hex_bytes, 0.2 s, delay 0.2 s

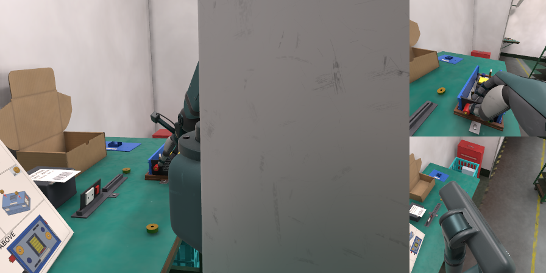R -130 319 918, -57 81 14, 23 -1 97, 9, tips 15 37 123, 21 60 126, 4 61 125. Base. Camera 376, 0 26 97, 100 1 0

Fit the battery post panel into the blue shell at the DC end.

84D7FE793800800800DFB8008008007FF80D802800800800800800800
